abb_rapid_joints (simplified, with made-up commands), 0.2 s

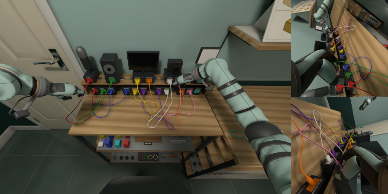R joints 50 40 -19 84 101 -88 -45, 602 -190 943, 44 1 -90, 0 100 2, 3, tips 15 28 90, 16 49 92, 6 37 53. L joints 103 106 -101 131 104 -36 -23, 440 293 1026, 40 17 -90, -37 93 1, 10, tips 14 -23 90, 15 -56 91, 6 -37 62. Torso joints 242. Base. Head 0 41. Camera 143 1 1365, 66 0 -75, 0 -100 0
T_ROB_R: MoveAbsJ [50.2,40.4,-18.6,84.1,101.4,-88.1,-44.8], v10, fine, tool0;
T_ROB_R: g_MoveTo 2.9;
T_ROB_R: Set_thumb [15.0,27.9,90.3];
T_ROB_R: Set_index [15.7,49.3,92.0];
T_ROB_R: Set_middle [5.6,37.5,53.0];
T_ROB_L: MoveAbsJ [103.2,106.2,-101.1,130.6,103.9,-36.0,-23.1], v10, fine, tool0;
T_ROB_L: g_MoveTo 10.5;
T_ROB_L: Set_thumb [14.4,-23.4,90.2];
T_ROB_L: Set_index [14.7,-56.2,91.3];
T_ROB_L: Set_middle [5.7,-36.7,62.3];
Set_torso [242.4];
Set_base [0.0,0.0,0.0];
Set_head [0.0,41.3];

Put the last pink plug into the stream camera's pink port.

T_ROB_R: MoveAbsJ [50.7,40.1,-18.2,82.3,103.2,-88.5,-45.3], v40, fine, tool0;
T_ROB_R: g_MoveTo 0.2;
T_ROB_R: Set_thumb [16.1,33.0,88.2];
T_ROB_R: Set_index [16.5,43.8,89.2];
T_ROB_R: Set_middle [5.6,37.5,52.9];
T_ROB_L: g_MoveTo 10.7;
T_ROB_L: Set_thumb [14.4,-23.3,90.2];
T_ROB_L: Set_index [14.6,-55.8,91.3];
T_ROB_L: Set_middle [5.7,-36.7,62.4];
Set_base [0.0,-0.1,0.0];
